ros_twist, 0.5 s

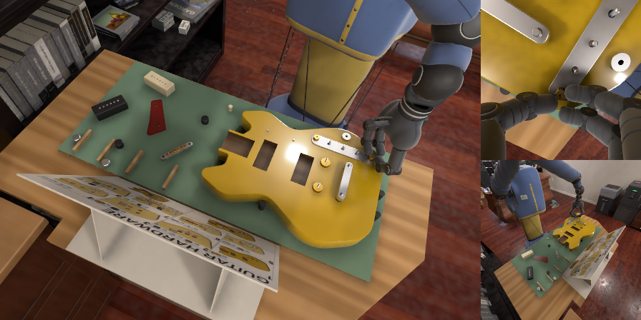R 585 320 62, 0 0 -100, -76 -65 0, 4, tips 0 -15 159, 15 14 160, -15 8 159. Base. Camera 1154 244 716, -47 -24 -85, -56 82 8

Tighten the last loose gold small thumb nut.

twist: {linear: {x: 0.014, y: 0.003, z: 0.000}, angular: {x: 0.00, y: 0.00, z: -1.93}}
gripper: {position: 0.000}
thumb: {thumb_x: 0.000, thumb_y: 0.004, thumb_z: -0.003}
index: {index_x: 0.000, index_y: -0.004, index_z: -0.002}
middle: {middle_x: 0.000, middle_y: -0.005, middle_z: -0.002}
cmd_vel: {linear: {x: 0.000, y: 0.000}, angular: {z: 0.000}}
